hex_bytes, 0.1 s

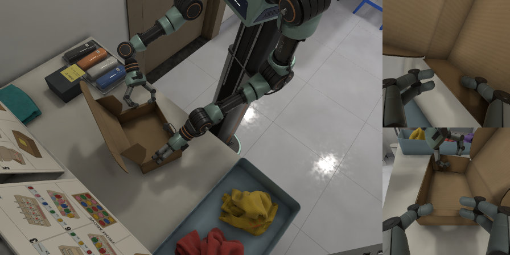R -79 994 681, 35 51 -79, -86 -16 -49, 44, tips 0 -31 130, 12 30 131, -12 30 131. L -2 1012 448, -61 70 -37, 39 67 63, 45, tips 0 34 130, 12 -28 130, -12 -27 130. Base. Camera 1080, 11 86 51, 99 -12 0

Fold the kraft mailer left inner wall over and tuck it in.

800800800800800800A988008008008008008008008008007F881780D7E380180FD8A8007C87E38008327F18008327F1800800800
